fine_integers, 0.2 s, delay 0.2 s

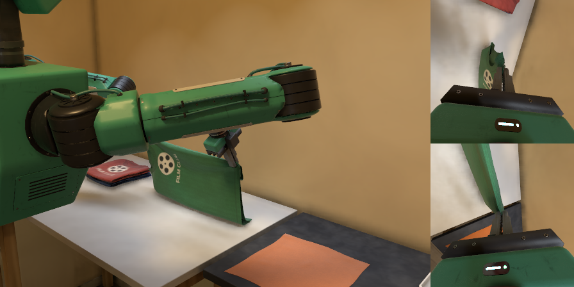R 614 -162 214, 51 1 -86, 86 0 51, 3. L 613 224 214, 50 0 -86, 86 1 50, 3. Base. Camera -361 -970 631, 71 64 -28, 67 -74 1
61391,-16151,21421,19180,19227,5364,325,61290,22361,21410,19189,19320,5224,333,0,0,0

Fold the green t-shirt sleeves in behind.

58216,-16176,18967,19114,19188,5347,161,58080,22334,19019,19127,19245,5338,150,0,0,0
